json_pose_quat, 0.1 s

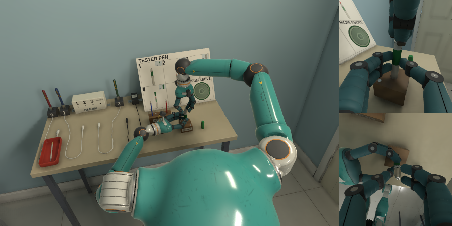R 563 -56 127, 0 -1 -100, 32 -95 1, 17, tips 0 -17 145, 12 17 146, -12 16 146. L 566 -52 71, 34 -94 -5, -94 -34 0, 8, tips 0 14 145, 12 -11 147, -12 -12 146. Base. Camera -361 136 863, 78 -10 -62, -17 -98 -6
{"right": {"position": [0.563, -0.056, 0.127], "rotation": [0.007, 0.987, 0.161, 0.001], "gripper": 0.017, "thumb": [0.000, -0.017, 0.145], "index": [0.012, 0.017, 0.146], "middle": [-0.012, 0.016, 0.146]}, "left": {"position": [0.566, -0.052, 0.071], "rotation": [0.396, 0.595, -0.415, 0.563], "gripper": 0.008, "thumb": [0.000, 0.014, 0.145], "index": [0.012, -0.011, 0.147], "middle": [-0.012, -0.012, 0.146]}, "base": [0.000, 0.000, 0.000]}

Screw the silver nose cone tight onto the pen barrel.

{"right": {"position": [0.561, -0.058, 0.127], "rotation": [0.007, 0.925, 0.379, -0.001], "index": [0.012, 0.017, 0.147], "middle": [-0.012, 0.016, 0.147]}, "left": {"rotation": [0.396, 0.595, -0.416, 0.563], "gripper": 0.000, "thumb": [0.000, -0.001, 0.139], "index": [0.012, 0.001, 0.141], "middle": [-0.012, -0.002, 0.142]}}
